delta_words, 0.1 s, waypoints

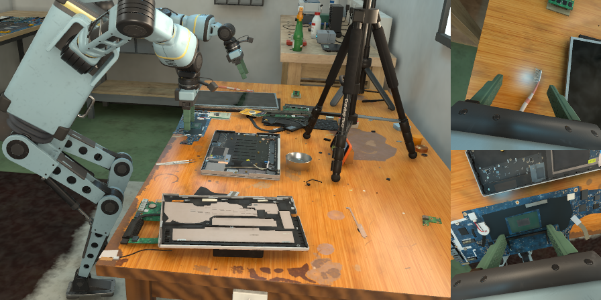R -108 531 1456, 0 100 0, -9 0 -100, 76. L 104 520 2102, 43 90 -5, -12 0 -99, 84. Base. Camera 597, 1 40 92, 100 -3 0

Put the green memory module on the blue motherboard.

R right 3 down 2 near 1 tipaway 0 close 16 L right 3 down 2 near 1 tipleft 1 B582457487
